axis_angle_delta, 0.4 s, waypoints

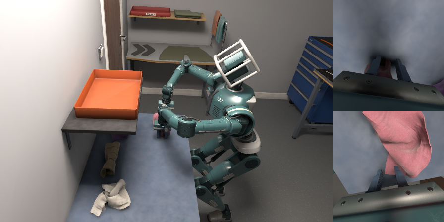R 421 -167 18, 2 8 -100, 100 -1 2, 34. L 445 48 14, 1 -8 -100, 100 0 1, 40. Base. Camera 494 1252 1028, -5 -83 -56, -100 2 6

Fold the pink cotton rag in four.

right position: 0.0 0.1 -0.4; rotation: -0.18 0.98 -0.05 0.7
left position: 0.0 0.0 0.0; rotation: -0.19 -0.28 0.94 0.5
base: 0.0 -0.1 0.0
